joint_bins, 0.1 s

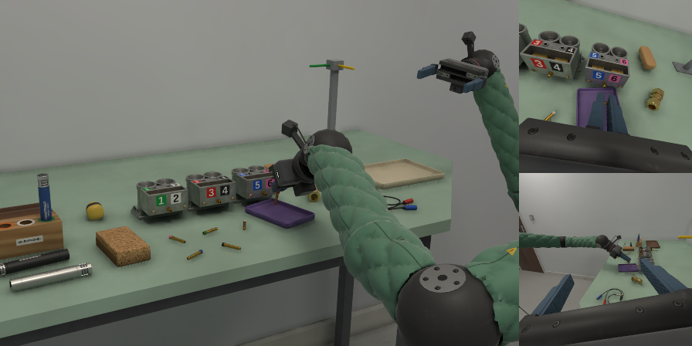R joints 7 29 43 134 -69 86 -33, 496 -425 262, 50 86 -7, 86 -49 15, 110. L joints 70 29 -76 105 -132 46 31, 833 -121 68, 53 -64 -56, -77 -64 0, 7. Torso joints 546. Camera 629 1153 497, 18 -94 -30, -98 -20 2

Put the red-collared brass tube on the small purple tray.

128 128 128 128 128 128 128 255 127 128 128 127 127 127 128 15 128
